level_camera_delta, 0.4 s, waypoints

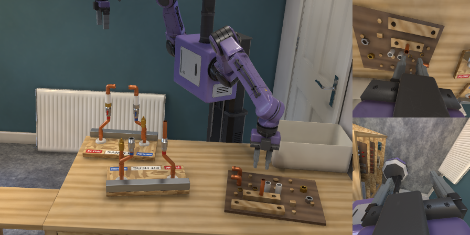R -356 455 2158, 0 100 0, -46 0 89, 94. L 328 725 1265, -1 100 1, -99 -1 16, 28. Base. Camera 878, 2 41 91, 100 -4 0

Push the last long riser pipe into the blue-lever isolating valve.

R500500500 L515530496499500499500 B500500500
